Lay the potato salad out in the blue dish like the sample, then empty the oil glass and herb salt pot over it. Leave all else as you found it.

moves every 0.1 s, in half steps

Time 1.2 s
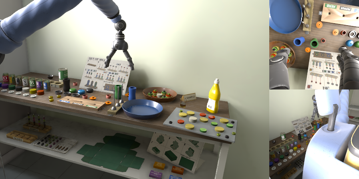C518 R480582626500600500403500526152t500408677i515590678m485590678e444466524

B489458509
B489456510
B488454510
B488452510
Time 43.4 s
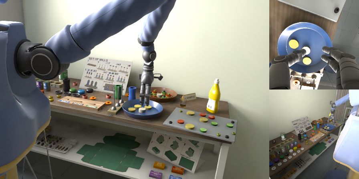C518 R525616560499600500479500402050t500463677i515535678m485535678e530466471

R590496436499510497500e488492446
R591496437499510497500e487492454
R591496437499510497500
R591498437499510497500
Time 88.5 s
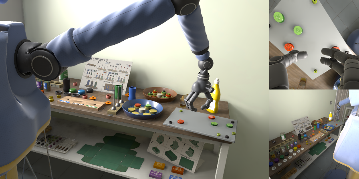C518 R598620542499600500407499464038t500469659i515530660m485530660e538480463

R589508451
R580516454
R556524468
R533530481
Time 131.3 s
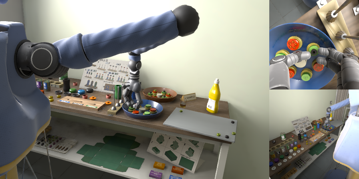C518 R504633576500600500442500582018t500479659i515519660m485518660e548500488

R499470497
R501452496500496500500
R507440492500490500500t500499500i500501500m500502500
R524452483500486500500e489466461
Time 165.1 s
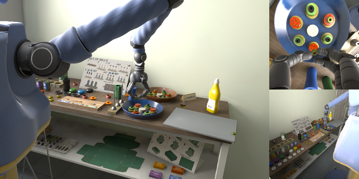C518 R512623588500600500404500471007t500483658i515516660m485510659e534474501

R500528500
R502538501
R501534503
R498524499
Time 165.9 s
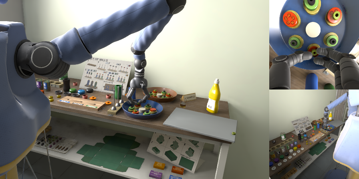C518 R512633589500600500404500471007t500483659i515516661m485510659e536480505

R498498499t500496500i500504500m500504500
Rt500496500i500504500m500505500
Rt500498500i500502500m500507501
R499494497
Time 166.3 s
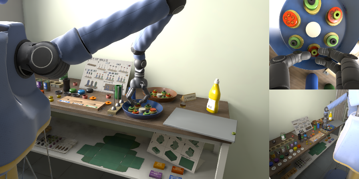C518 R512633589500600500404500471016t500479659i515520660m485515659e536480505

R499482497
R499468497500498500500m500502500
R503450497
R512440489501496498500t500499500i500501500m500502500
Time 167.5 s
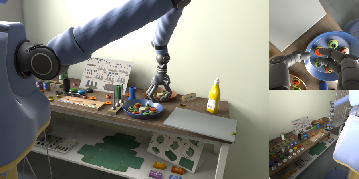C518 R545620567499600501408500462020t500478658i515521661m485520660e536474473

R593496437499496497500e493490468
R591496439501494498500e491490474
R591496439501494498500
R591496437499494497500
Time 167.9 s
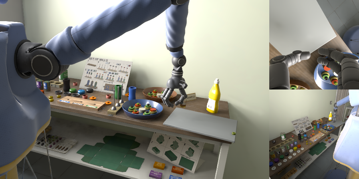C518 R565620554499600501409500458020t500478658i515521661m485520660e534472466

R593496437499494497500
R591498437501494498500
R591496439501496498500
R591496439501496498500
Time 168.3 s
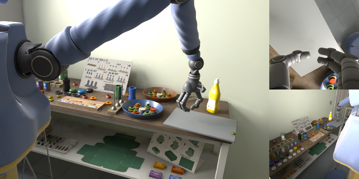C518 R585620541499600501411500455020t500478658i515521661m485520660e533471462

R591496439499494497500
R591496437499494497500
R591496439501494498500
R591496437501494498500
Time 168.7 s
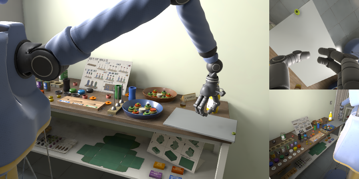C518 R605620528499600501413500451020t500478658i515521661m485520660e534473462

R591498437499494497500
R591502439499494497500
R585510443501496498500
R575516448501496498500
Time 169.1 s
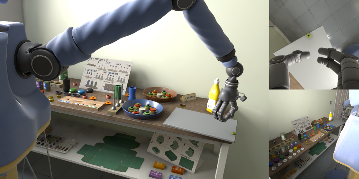C518 R624621515499600500415500447020t500478658i515521661m485520660e537477464

R553524460501496498500
R531528476499496497500
R512520489
R503506497
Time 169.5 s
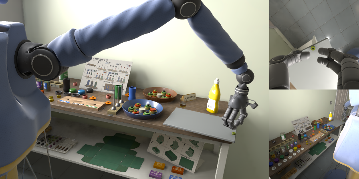C518 R633627509500600500416500445020t500478658i515521661m485520660e540484466

R498496499501500498500
R496496499
hold
hold
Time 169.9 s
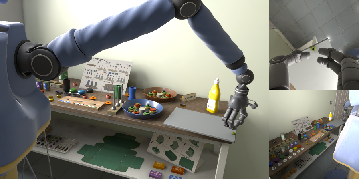C518 R633627509500600500416500445020t500478658i515521661m485520660e540484466

R499516504
R498534506
R498544506
R497538503
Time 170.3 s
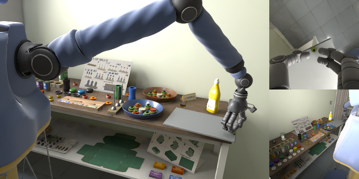C518 R633633510500600500416500445020t500478658i515521661m485520660e542488467

R496522499
R496506499t500505500i500495499m500496500
R498500499i500494499m500495500
Rt500505500m500495500
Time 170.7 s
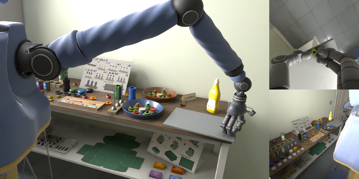C518 R633637511500600500416500445014t500481658i515517660m485518660e543490467

Rt500503500i500495500m500495500
Rt500498500i500500501m500495500
R497498497i500501500m500495500
Rm500495500
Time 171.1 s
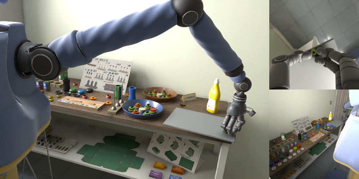C518 R633637511500600500416500445010t500481659i515515660m485512660e543490467

Rm500495500
R498496499t500502500i500499500m500500499
R498494499i500498500
R498482499t500503500m500501500
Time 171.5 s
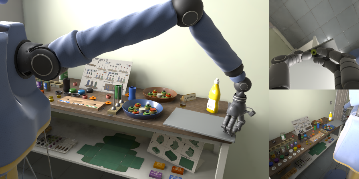C518 R633637511500600500416500445008t500482658i515516660m485509659e543490467

R498468499
R496448499t500502499i500498499
R491434501i500497499m500499500
R470432516
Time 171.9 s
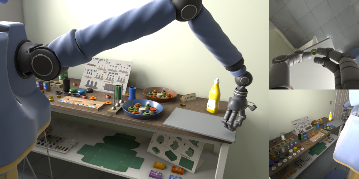C518 R632628511500600500416500445007t500483659i515515660m485509660e540484466

R443444534
R420462548
R408480553
R405494554
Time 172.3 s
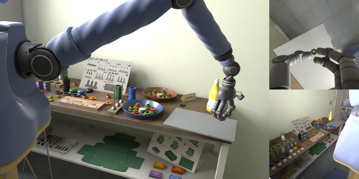C518 R617620520501600500416501445007t500483659i515515660m485509660e535474464

R407496556
R405498556
R405496556
R405496556
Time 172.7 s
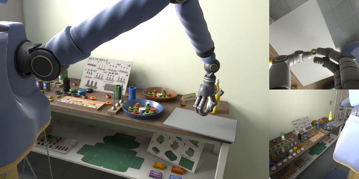C518 R598620532501600500416501445007t500483659i515515660m485509660e532470463

R405496554
R405496554
R405496556e505502518
R405498556
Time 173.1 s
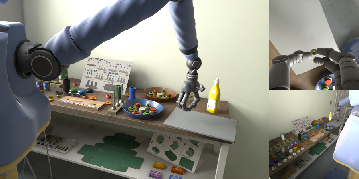C518 R578620544501600500416501445007t500483659i515515660m485509660e532469464

R405498554
R405498554
R405496554
R405496556499500502500
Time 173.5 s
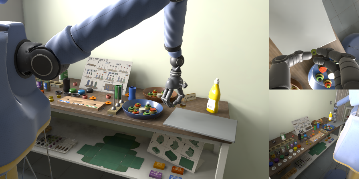C518 R559620556501600500416501445007t500483659i515515660m485509660e533469469

R407498554e511514539
R410500551e510516541
R418504547501500503500e513518540
R436508536
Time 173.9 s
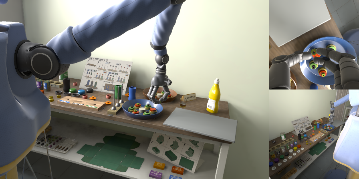C518 R540621568501600500416500445007t500483659i515515660m485509660e534471477

R457512524
R475508511
R491502503
R496498499
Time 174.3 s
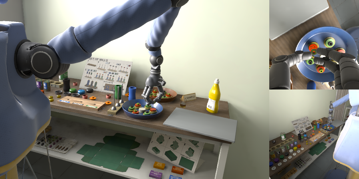C518 R534623571500600500416500445007t500483659i515515660m485509660e535473481

hold
hold
hold
R497512501
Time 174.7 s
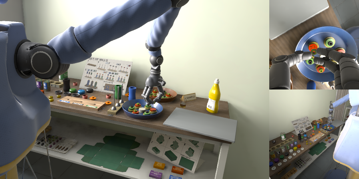C518 R534623571500600500416500445007t500483659i515515660m485509660e536473481

R497528503
R497536503
R497534503
R497524501501502498500
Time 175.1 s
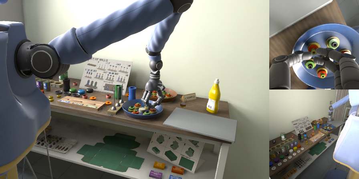C518 R534631572500600500416500445007t500483659i515515660m485509660e538478484

R496514499i500499500
Rt500501500
R498500499t500499500i500501500m500501500
Rt500497500i500502500m500503500
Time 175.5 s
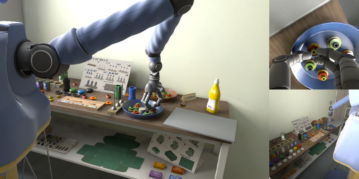C518 R534633572500600500416500446008t500482659i515516660m485509660e539480485

Rt500496500i500504500m500504500
Rt500496500i500504500m500505500
Rt500499500i500502500m500508501
hold
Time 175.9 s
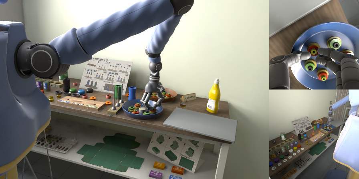C518 R534633573500600500416500446017t500478659i515519660m485516660e539480485

R499494497
R499484497m500502500
R496468499
R496448499
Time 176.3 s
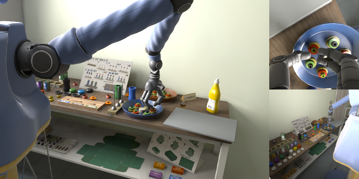C518 R534629572500600500416500446018t500479659i515519660m485519660e538478483

R499434497
R499430497e477462486
R498438499
R498462499
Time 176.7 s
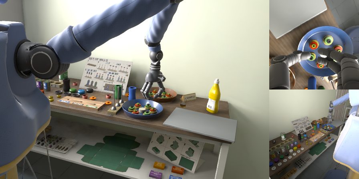C518 R534616572500600500416501446018t500479659i515519660m485519660e533470480

hold
hold
hold
Ri500501500
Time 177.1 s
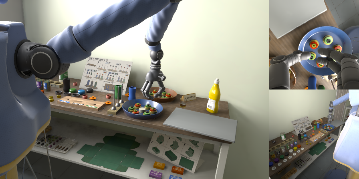C518 R534616572500600500416500446018t500479659i515519660m485519660e533469479

Rt500492508i500508507m500508507
Rt500473518i500530518m500530518
R498496499t500446519i500548519m500548519
Rt500445510i500555510m500555510
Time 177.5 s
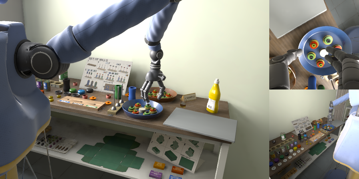C518 R534616572500600500416500446095t500439680i515557681m485557680e533469479

hold
Rt500480497i500520498m500519498
Rt500490497i500511497m500511497
Rt500494498i500507498
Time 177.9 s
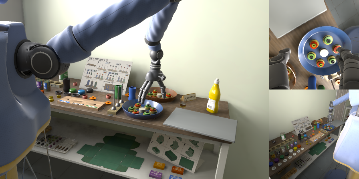C518 R534616572500600500416500446152t500410677i515588679m485587679e533469479

R500496500t500502499i500499499m500498499
R511496504504506501500t500512500i500489500m500489500
R524494510506514500500i500489500m500488500
R539494515513522500500t500511499i500490499m500489499
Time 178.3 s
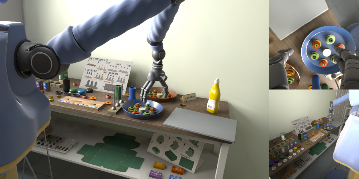C518 R538615574500600503412502452134t500421677i515578679m485577678e534470477

R552492521516530501500t500507499i500490499m500489499
R560492523516534501500t500506500i500489500m500489500
R561492526517534499500t500505500i500488500m500488500
R559492527519534500500t500507500i500488500m500487500
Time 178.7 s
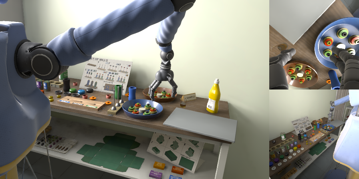C518 R551614580502599515403505475112t500429677i515564678m485563678e537477470

R559490525519534500500t500508500i500488500m500488500e516534469
R559490525519534500500t500508500i500488500m500488500
R561490526518534497500t500509500i500488500m500488500
R559494525519534500500t500509500i500488500m500488500
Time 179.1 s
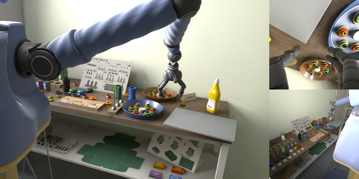C518 R564613586507596527400507500087t500439677i515550678m485548678e540484464

R560492523519534500500t500510500i500488500m500490500
R560492523519534500500t500510500i500495500m500495500
R557492526518534497500t500510500i500495500m500496500
R555496524518534497500t500512500m500498500
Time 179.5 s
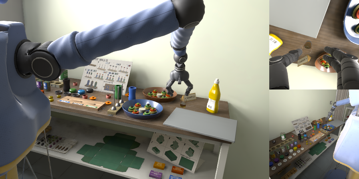C518 R577612591514592537403505526067t500451677i515541678m485540678e543491460

R553498523519534500500t500501500i500498500
R546504519519532500500t500501500i500496500m500497500
R535508515515528499500t500501500i500499500m500499500
R518506510509518499500t500505500i500498500m500499500
